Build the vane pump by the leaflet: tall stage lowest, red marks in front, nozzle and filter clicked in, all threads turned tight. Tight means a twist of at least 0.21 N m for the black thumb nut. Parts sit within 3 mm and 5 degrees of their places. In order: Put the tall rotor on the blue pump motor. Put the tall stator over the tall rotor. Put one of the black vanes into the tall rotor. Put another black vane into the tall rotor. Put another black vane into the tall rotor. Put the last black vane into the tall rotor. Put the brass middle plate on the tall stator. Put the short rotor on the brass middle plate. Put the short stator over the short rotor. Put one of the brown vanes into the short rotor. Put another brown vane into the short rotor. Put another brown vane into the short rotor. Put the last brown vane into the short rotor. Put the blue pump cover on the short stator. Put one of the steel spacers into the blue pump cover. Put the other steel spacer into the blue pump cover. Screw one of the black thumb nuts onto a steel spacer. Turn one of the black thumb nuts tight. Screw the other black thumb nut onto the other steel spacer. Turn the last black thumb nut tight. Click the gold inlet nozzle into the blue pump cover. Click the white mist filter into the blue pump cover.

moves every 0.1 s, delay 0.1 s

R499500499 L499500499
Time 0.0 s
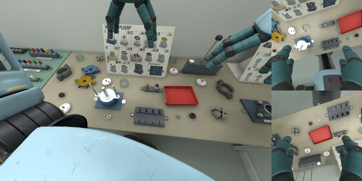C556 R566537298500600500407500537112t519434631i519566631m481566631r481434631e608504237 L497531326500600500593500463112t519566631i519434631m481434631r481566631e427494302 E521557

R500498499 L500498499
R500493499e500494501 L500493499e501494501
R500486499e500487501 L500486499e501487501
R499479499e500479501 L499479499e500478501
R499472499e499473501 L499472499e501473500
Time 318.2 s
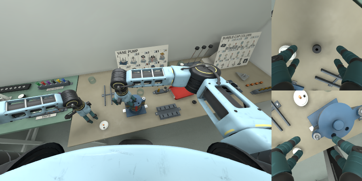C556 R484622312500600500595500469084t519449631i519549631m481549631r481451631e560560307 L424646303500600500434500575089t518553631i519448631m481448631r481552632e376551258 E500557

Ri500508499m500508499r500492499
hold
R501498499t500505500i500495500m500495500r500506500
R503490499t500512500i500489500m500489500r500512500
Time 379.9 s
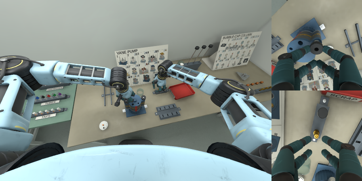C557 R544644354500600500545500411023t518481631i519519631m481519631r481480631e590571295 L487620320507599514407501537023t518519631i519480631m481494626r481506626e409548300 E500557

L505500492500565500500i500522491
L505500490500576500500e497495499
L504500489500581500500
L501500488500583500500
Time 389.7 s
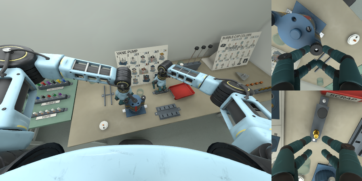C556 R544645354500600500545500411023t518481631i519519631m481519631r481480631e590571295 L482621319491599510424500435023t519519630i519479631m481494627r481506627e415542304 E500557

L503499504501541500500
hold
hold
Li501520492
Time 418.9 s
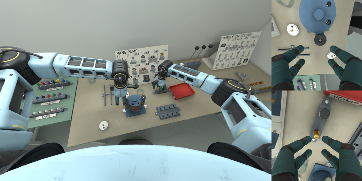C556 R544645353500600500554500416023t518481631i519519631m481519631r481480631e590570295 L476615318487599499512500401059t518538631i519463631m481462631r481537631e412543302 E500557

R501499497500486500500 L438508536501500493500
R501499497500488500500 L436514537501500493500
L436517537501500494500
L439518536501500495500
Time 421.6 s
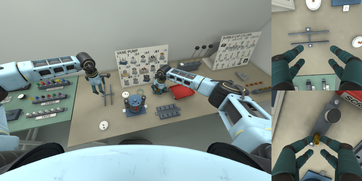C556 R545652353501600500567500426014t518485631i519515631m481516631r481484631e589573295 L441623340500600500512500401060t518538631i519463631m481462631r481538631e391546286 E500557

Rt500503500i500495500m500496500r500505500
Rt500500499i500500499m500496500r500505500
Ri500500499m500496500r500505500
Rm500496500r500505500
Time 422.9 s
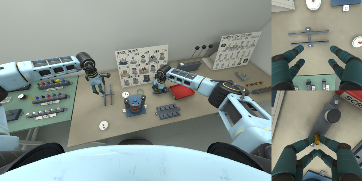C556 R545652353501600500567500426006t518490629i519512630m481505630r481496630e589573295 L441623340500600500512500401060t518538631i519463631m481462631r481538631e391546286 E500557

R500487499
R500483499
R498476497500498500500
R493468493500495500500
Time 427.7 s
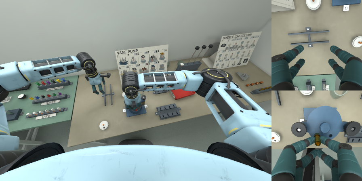C556 R497622308503600501598497521006t518491628i519513630m481505630r481496630e572564305 L441623340500600500512500401060t518538631i519463631m481462631r481538631e391546287 E500557

hold
hold
Rt500515492i500473485m500475484r500525483
R501497499t500499500i500500499m500500499r500500499
R501498499t500498500i500502500m500502500r500498500
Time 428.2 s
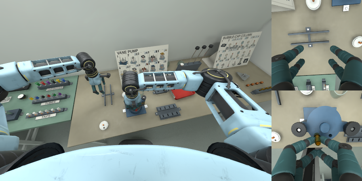C557 R497621308503600500598497521006t518491628i519513630m481505630r481496630e572564304 L441623340500600500512500401060t518538631i519463631m481462631r481538631e391546286 E500557

R501498499t500496500i500504500m500504500r500496500
R501492499t500489501i500510500m500514500r500485500
R503483500500501500500t500486501i500512500m500514500r500484500
R510472505500502500500t500491502i500507501m500513501
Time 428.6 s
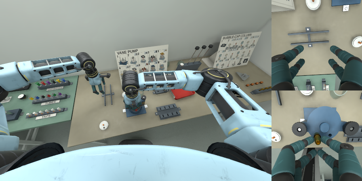C556 R497620308503600500598497521016t518486629i519518630m481510630r481491631e572564305 L441623340500600500512500401060t518538631i519463631m481462631r481538631e391546287 E500557

R520466513500504500500i500502500r500492500
R535471524500507500500
R548480533500509500500
R557489539500511500500i500499500
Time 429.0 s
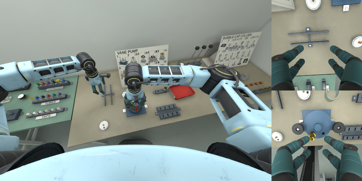C556 R501612311503600500598497518032t518476631i519524631m481523631r481477631e576560305 L441623340500600500512500401060t518538631i519463631m481462631r481538631e391546286 E500557

R560496542501512500500
R561503543501513500500
R560511543501514500500
R559520541501515501500
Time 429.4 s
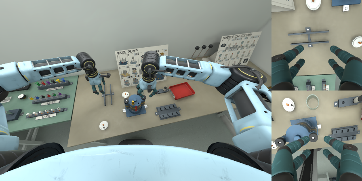C556 R518610323502600500600498506031t518477631i519524631m481523631r481477631e590557300 L441623340500600500512500401060t518538631i519463631m481462631r481538631e391546286 E500557

R556529539501515501500
R554537537501514501500
R551542536501514500500
R549546534501513500500
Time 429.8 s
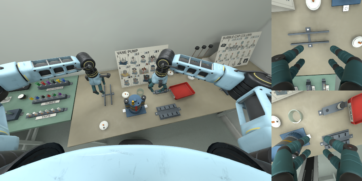C556 R535617336501600500600499490031t518477631i519524631m481523631r481477631e599559294 L441623340500600500512500401060t518538631i519463631m481462631r481538631e391546286 E500557

R548548533501513500500
R546548532501512500500
R544546531501511500500
R537538526501508500500
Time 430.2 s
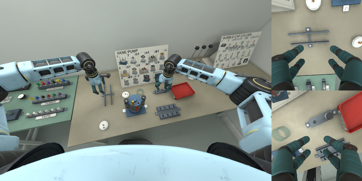C556 R550631347500600500597500477031t518477631i519524631m481523631r481477631e601563291 L441623340500600500512500401060t518538631i519463631m481462631r481538631e391546286 E500557

R529530520501506500500
R518519512
hold
hold
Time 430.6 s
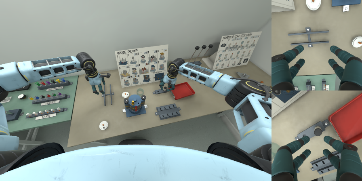C557 R560641354500600499595500469031t518477631i519524631m481523631r481477631e599566291 L441623340500600500512500401060t518538631i519463631m481462631r481538631e391546286 E500557

hold
hold
hold
hold
R499508499
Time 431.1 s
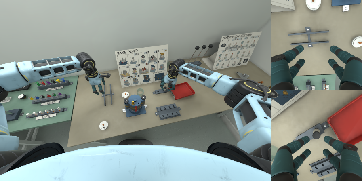C556 R561642355500600500595500469031t518477631i519524631m481523631r481477631e599567291 L441623340500600500512500401060t518538631i519463631m481462631r481538631e391546286 E500557

R499516499
R499523499
R500523499
R500517499
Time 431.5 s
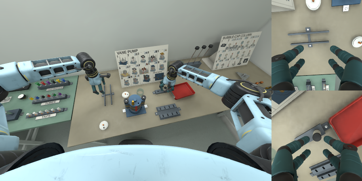C556 R560647355500600500595500469031t518477631i519524631m481523631r481477631e598568292 L441623340500600500512500401060t518538631i519463631m481462631r481538631e391546286 E500557

hold
hold
hold
hold
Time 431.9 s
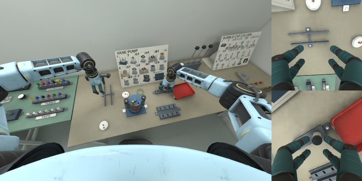C556 R560651355500600500595500469031t518477631i519524631m481523631r481477631e597570292 L441623340500600500512500401060t518538631i519463631m481462631r481538631e391546286 E500557

Rt500504500i500496500m500495500r500504500
hold
Rt500504500i500496500m500495500r500504500
Rt500504500i500496500m500495500r500504500
Rt500504500i500496500m500495500r500504500
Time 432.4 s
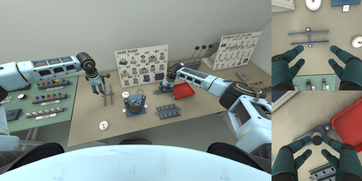C556 R560651355500600500595500469023t518481631i519520631m481519631r481480631e597570292 L441623340500600500512500401060t518538631i519463631m481462631r481538631e391546286 E500557

Rt500504500i500496500m500495500r500504500
Rt500499500i500501500m500495500r500504500
Rt500499500m500495500r500504500
Rm500495500r500504500
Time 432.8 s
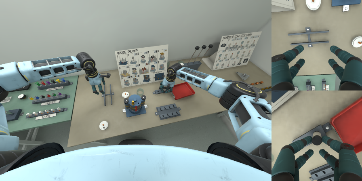C556 R560651355500600500595500469021t518482631i519519631m481513631r481485631e597570292 L441623340500600500512500401060t518538631i519463631m481462631r481538631e391546286 E500557

Rm500495500r500504500
Rm500495500r500504500
Rm500495500r500504500
Rm500496500r500504500
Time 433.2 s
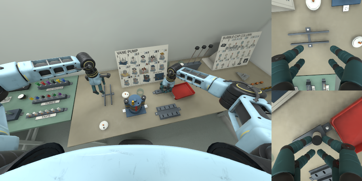C556 R560651355500600500595500469022t518482631i519520631m481508631r481489631e597570292 L441623340500600500512500401060t518538631i519463631m481462631r481538631e391546286 E500557

Rt500513495i500481493m500482490r500517492
Rt500504500i500496500m500498500r500504500
Rt500499500i500502500r500504500
Rt500498501i500502501r500503501
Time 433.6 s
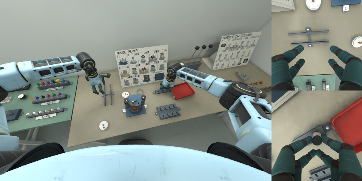C556 R560651355500600500595500469018t518484631i519518631m481505631r481492631e597570292 L441623340500600500512500401060t518538631i519463631m481462631r481538631e391546286 E500557

Rt500508497i500487495m500487493r500512494
Rt500522490i500467483m500469478r500529480
Rt500532481i500455467m500457460r500541462
R500499499t500532479i500454464m500457457r500542459
R500495499t500531480r500541460
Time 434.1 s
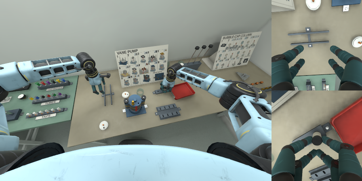C556 R560651355500600500595500469015t518485630i519516630m481504631r481495630e597570292 L441623340500600500512500401060t518538631i519463631m481462631r481538631e391546286 E500557

R500490499t500530481r500541461
R500485499
R499481498
R493474494
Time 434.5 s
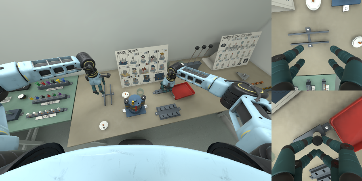C556 R560649355500600500595500469014t518486629i519517630m481504631r481495630e597569291 L441623340500600500512500401060t518538631i519463631m481462631r481538631e391546286 E500557

R487467488
R475460479
R465456470
R457454464
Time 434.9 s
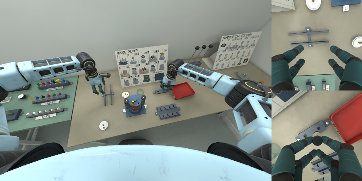C557 R557640352500600501595500469014t518486629i519517630m481504631r481495630e600566291 L441623340500600500512500401060t518538631i519463631m481462631r481538631e391546286 E500557

R452454461
R450455459
R450455458
R450455458e486487514
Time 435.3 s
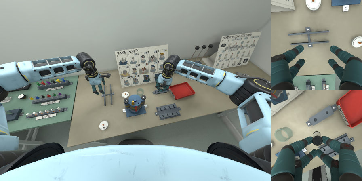C556 R544626342500600501595500469014t518486629i519517630m481504631r481495630e601563291 L441623340500600500512500401060t518538631i519463631m481462631r481538631e391546286 E500557

R450455458
R449457457
R448460456
R446467455
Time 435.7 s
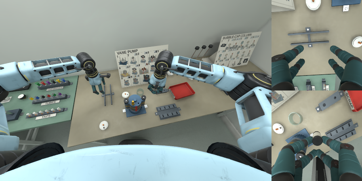C556 R528613330500600501595500469014t518486629i519517630m481504631r481495630e597559295 L441623340500600500512500401060t518538631i519463631m481462631r481538631e391546286 E500557

R444476454
R447496456
R453514461
R468527472
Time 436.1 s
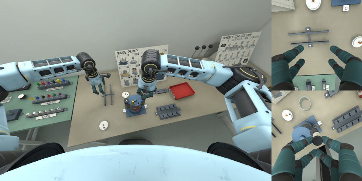C556 R512605317500600501595500469014t518486629i519517630m481504631r481495630e586558302 L441623340500600500512500401060t518538631i519463631m481462631r481538631e391546287 E500557

R481531483
R492524491
hold
hold
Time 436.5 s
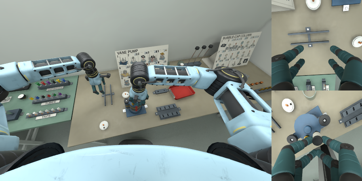C556 R504613310501600500595499469014t518486629i519517630m481504631r481495630e580562303 L441623340500600500512500401060t518538631i519463631m481462631r481538631e391546287 E500557

hold
hold
Rt501529483i499454463
hold
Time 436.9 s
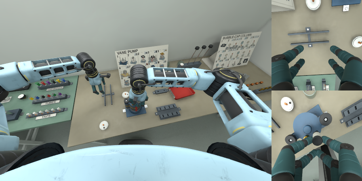C556 R503615310500600500595500469014t518486629i519517630m481504631r481495630e579563303 L441623340500600500512500401060t518538631i519463631m481462631r481538631e391546286 E500557

R501502500500500499500
R501505501500500498500
R501507501
R500508500
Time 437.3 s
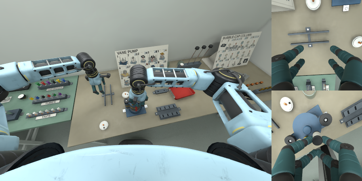C556 R503616310501600500595499469014t519486629i519516630m481504631r481495630e579563303 L441623340500600500512500401060t518538631i519463631m481462631r481538631e391546286 E500557

R500508499
R501508499
R501509499
R501511499
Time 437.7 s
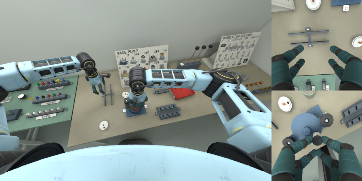C556 R503618310502600500595498469014t519486629i519517630m481504631r481495630e578564303 L441623340500600500512500401060t518538631i519463631m481462631r481538631e391546287 E500557

R501513500
R501511499
R501513499
R501515500499500500500t499530481i500455465
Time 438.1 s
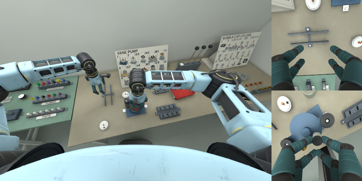C556 R503620311502600501595498469014t519486629i519516630m481504631r481495630e578565304 L441623341500600500512500401060t518538631i519463631m481462631r481538631e391546287 E500557

R501515500
R501513500
R501509500
R502504500
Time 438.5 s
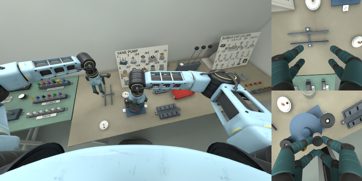C556 R503621311503600502595498469014t518487628i519517629m481504631r481495630e578565304 L441623341500600500512500401060t518538631i519463631m481462631r481538631e391546288 E500557

R502500499
R502498499
R501497499
R501496499
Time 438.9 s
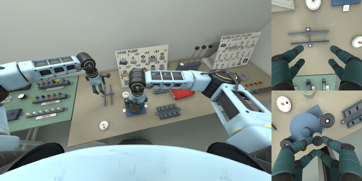C556 R503620310503600501595498469014t518486628i519517629m481504631r481495630e578564303 L441623341500600500512500401060t518538631i519463631m481462631r481538631e391546287 E500557

hold
hold
hold
R501498499t500516493i500473487m500474483r500525484
Rt500501500i500500499m500501500r500501500
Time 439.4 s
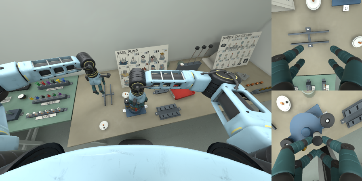C557 R503620310502600499595498469015t518486629i519517630m481504631r481495630e578564303 L441623340500600500512500401060t518538631i519463631m481462631r481538631e391546286 E500557

R501499499t500498500i500502500m500502500r500498500
R501499499t500496500i500504500m500504500r500496500
R501492499t500489500i500510500m500515499r500484499
R504483499t500473501i500526500m500530500r500471500
R514474500t500479502i500520501m500528500r500473501
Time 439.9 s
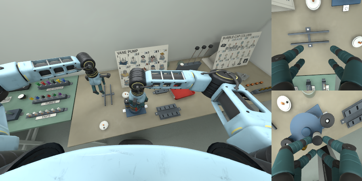C556 R503619310502600500595498469025t518481629i519521630m481509631r481490631e578564303 L441623340500600500512500401060t518538631i519463631m481462631r481538631e391546286 E500557

R529469501t500489501i500511501m500520500
R547473502i500501500r500491500
R562480504500500501500
R571488504m500502500
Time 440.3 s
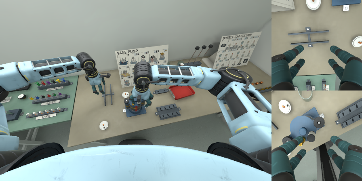C556 R510611311502600500595498469061t518462631i519539631m481536631r481464631e585560302 L441623340500600500512500401060t518538631i519463631m481462631r481538631e391546286 E500557

R576494504r500499500
R577501504
R576507504500500500500
R574514504
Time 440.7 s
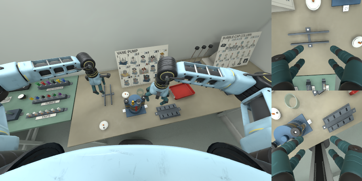C556 R531608312500600500595500469060t518462631i519538631m481537631r481463631e604557291 L441623340500600500512500401060t518538631i519463631m481462631r481538631e391546286 E500557

R569518503500500500500
R559518503t501500500
R545516502
R529511501
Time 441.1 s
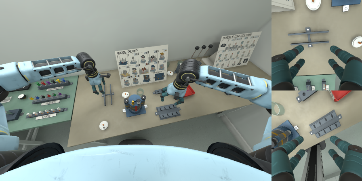C556 R552613314499600500595501469060t518462631i519538631m481537631r481463631e618556274 L441623340500600500512500401060t518538631i519463631m481462631r481538631e391546287 E500557

hold
R506502499500500500500
hold
hold
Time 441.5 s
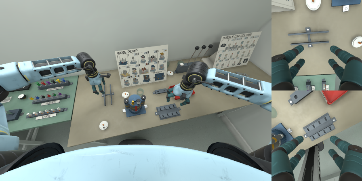C556 R559616314500600500595500469060t519462631i519538631m481537631r481463631e621555269 L441623340500600500512500401060t518538631i519463631m481462631r481538631e391546287 E500557

hold
hold
hold
hold
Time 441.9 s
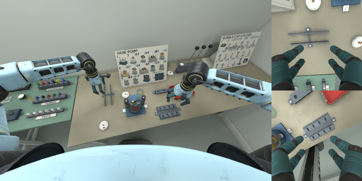C556 R559616314500600500595500469060t519462631i519538631m481537631r481463631e621555269 L441623340500600500512500401060t518538631i519463631m481462631r481538631e391546287 E500557

hold
hold
hold
hold
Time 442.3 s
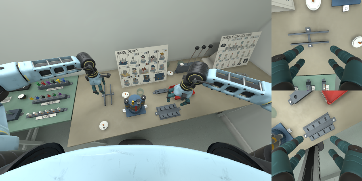C556 R559616314500600500595500469060t519462631i519538631m481537631r481463631e621555269 L441623340500600500512500401060t518538631i519463631m481462631r481538631e391546287 E500557

done
